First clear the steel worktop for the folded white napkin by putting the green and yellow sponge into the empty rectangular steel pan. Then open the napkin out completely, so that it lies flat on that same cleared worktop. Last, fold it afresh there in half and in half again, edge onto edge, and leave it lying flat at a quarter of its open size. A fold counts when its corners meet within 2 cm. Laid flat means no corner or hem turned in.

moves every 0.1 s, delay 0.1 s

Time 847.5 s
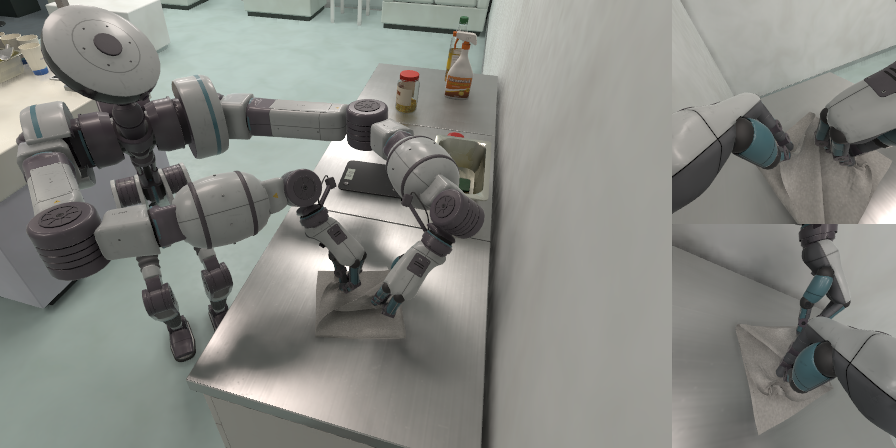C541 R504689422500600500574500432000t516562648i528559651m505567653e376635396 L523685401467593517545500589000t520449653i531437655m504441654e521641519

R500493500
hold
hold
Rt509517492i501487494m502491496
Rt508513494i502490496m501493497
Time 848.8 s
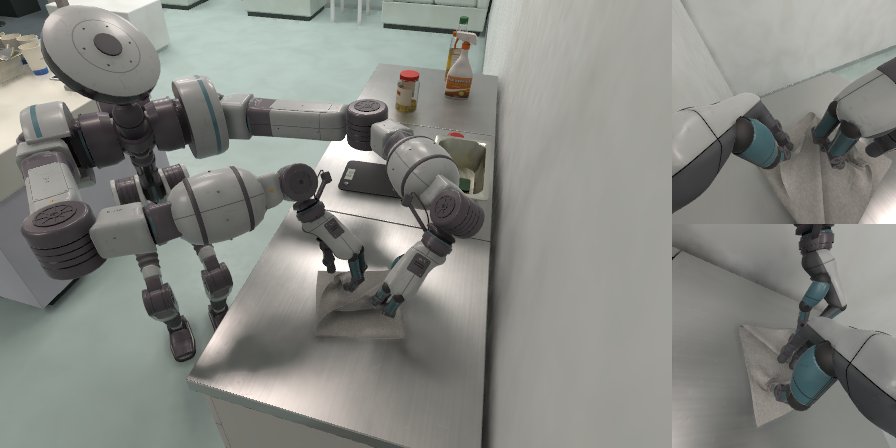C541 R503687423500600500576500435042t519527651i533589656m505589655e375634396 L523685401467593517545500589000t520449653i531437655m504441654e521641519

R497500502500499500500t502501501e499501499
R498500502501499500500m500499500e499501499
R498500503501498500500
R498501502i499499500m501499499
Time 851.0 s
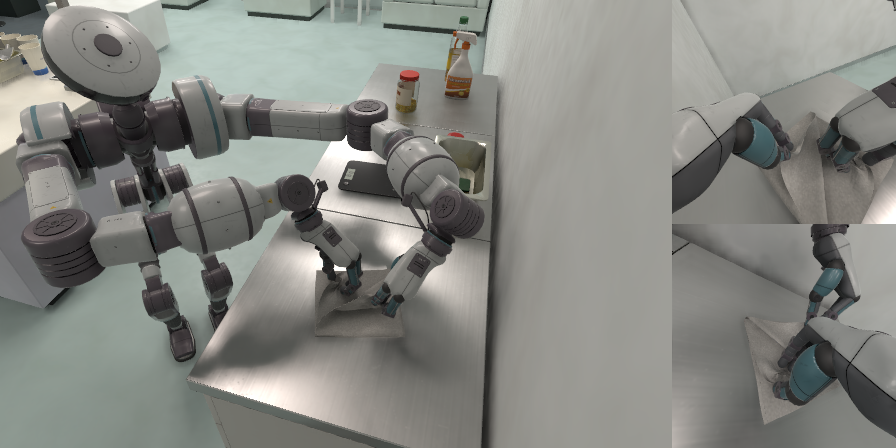C541 R502694424500600500578500437026t522533653i530578655m506580654e374638395 L523685401467593517545500589000t520449653i531437655m504441654e521641519

R502501499t500504500m500495500
Ri500496500m500495500
R501501499t500504500i500495500m500495500
R501501499t499504500i500495500m500495500
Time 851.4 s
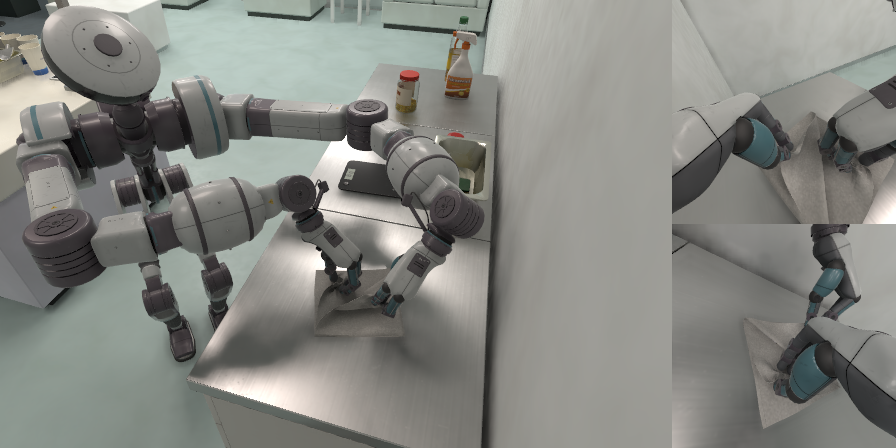C541 R502694424500600500578500437017t522537653i530573655m506574654e374638395 L523685401467593517545500589000t520449653i531437655m504441654e521641519

R502501499t499504500i500495500m500495500
R502501499t500504500i500494500m500495500
Rt500504500i500495500m500495500
R501501499t500504500i500494499m500495500
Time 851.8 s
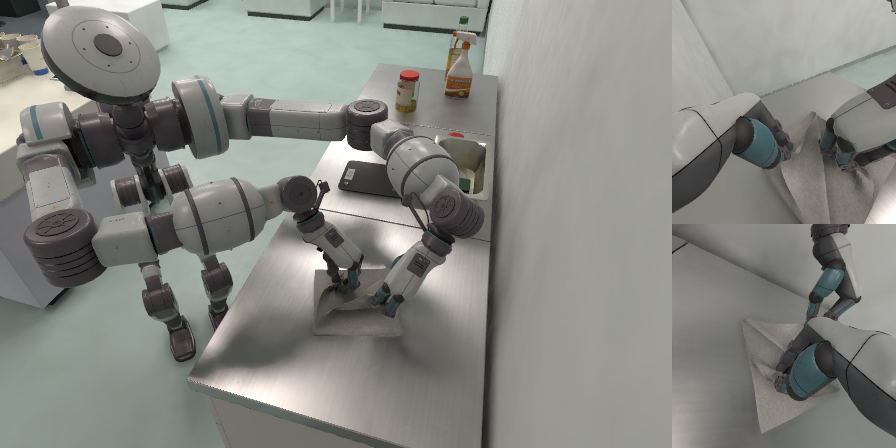C541 R503694423500600500578500437006t521541653i530566655m506568654e374638395 L523685401467593517545500589000t520449653i531437655m504441654e521641519

R501501499t500505500m500495500
R501501499t500506500m500495500
Rt500506500
Rt500507500
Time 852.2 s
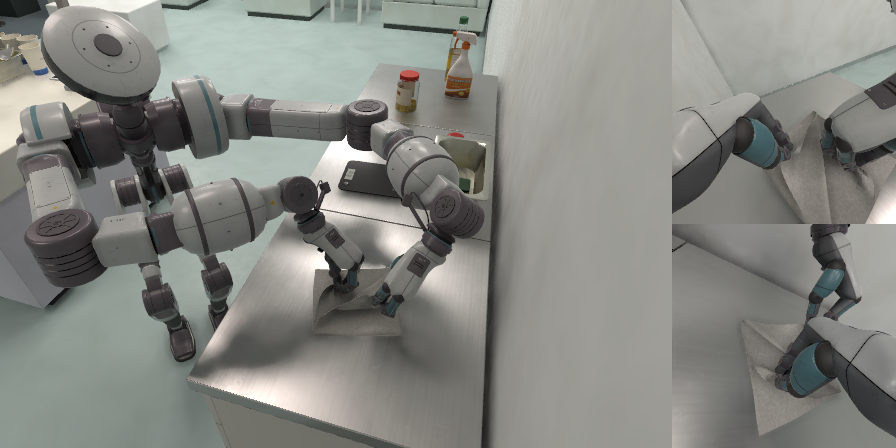C541 R503694423500600500578500437000t521543654i530563655m506562655e374638395 L523685401467593517545500589000t520449653i531437655m504441654e521641519

Rt502515495i500491497m500496498
Rt504529489i499481492m501491495
Rt506539482i498473488m501487493
hold
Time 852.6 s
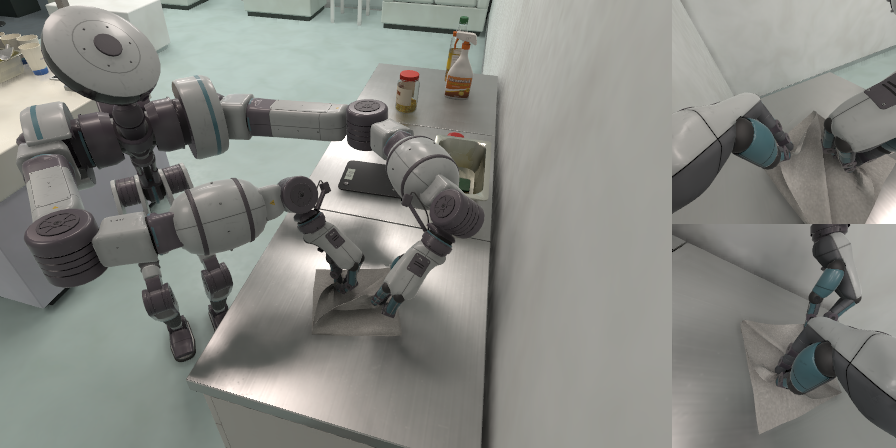C541 R503694423500600500578500437000t520546654i529563655m506560654e374638395 L523685401467593517545500589000t520449653i531438655m504441654e521641519

hold
Rt506539482m503491495
hold
R500496500e501495501
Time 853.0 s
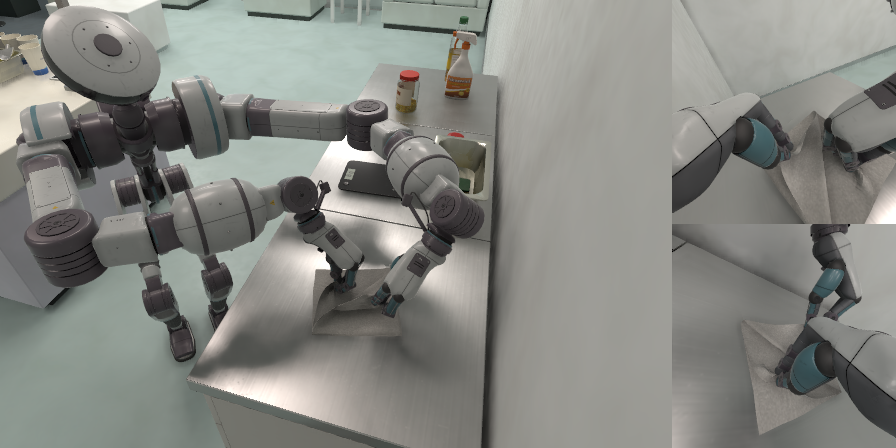C541 R503694423500600500578500437000t520546654i530561654m505558653e374638395 L523685401467593517545500589000t520449653i531437655m504441654e521641519

R500492500m501490494e500491501
R501489500
R500488501
R500488500
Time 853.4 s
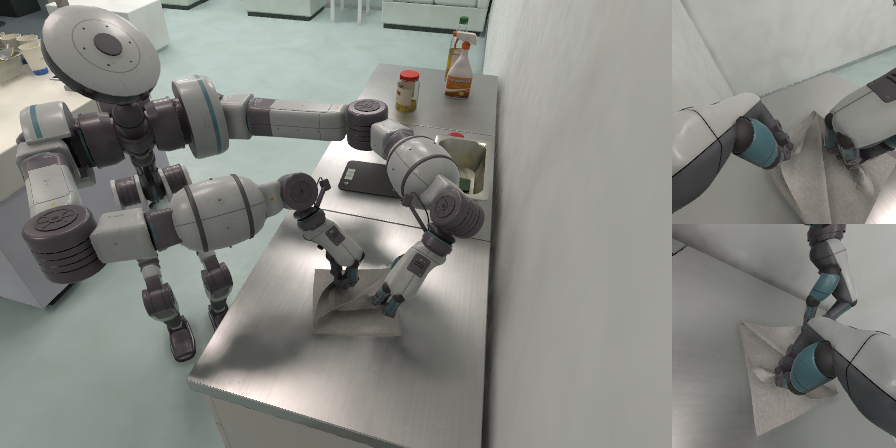C541 R503691423500600500578500437000t521546654i530561654m509559654e374636395 L523685401467593517545500589000t520449653i531437655m504441654e521641519

R500489500
R500493500
hold
hold
